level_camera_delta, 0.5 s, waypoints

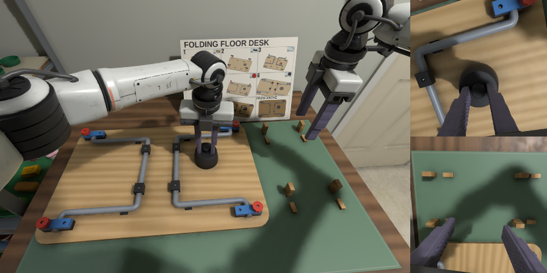R 268 360 374, 0 100 0, -6 0 -100, 80. L 3 462 369, -1 100 1, 100 1 -6, 29. Base. Camera 543, 0 74 67, 100 0 0

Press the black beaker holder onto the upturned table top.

R500500500500500500500 L459436472498500500539 B500500500
